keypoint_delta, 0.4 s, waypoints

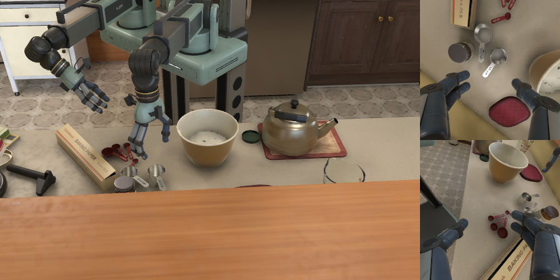R -333 743 1146, 73 67 -14, 7 -28 -96, 76, tips 0 -48 146, 12 45 147, -12 45 147. L -149 729 913, 2 100 -5, 64 3 77, 74, tips 0 48 146, 12 -43 147, -12 -43 147. Camera 895, 1 61 79, 100 -1 0

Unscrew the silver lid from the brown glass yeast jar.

R539586480570412472498460464t500501500i500502500m500502500 L427556462535498438461502546t500498499i500498500m500498500
